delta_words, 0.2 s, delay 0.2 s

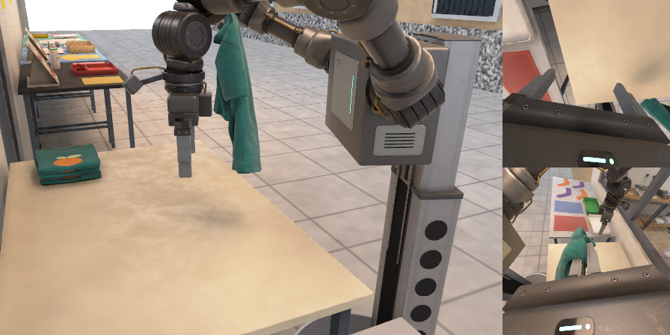R -64 71 1095, 15 42 -90, -87 -38 -32, 5. L -109 272 742, 0 100 0, -7 0 100, 110. Base. Camera 583, 0 36 93, 100 -1 0

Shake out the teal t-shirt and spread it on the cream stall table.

R right 4 up 114 near 2 tipaway 0 close 5 L right 3 up 1 near 2 tipaway 0 B500500500
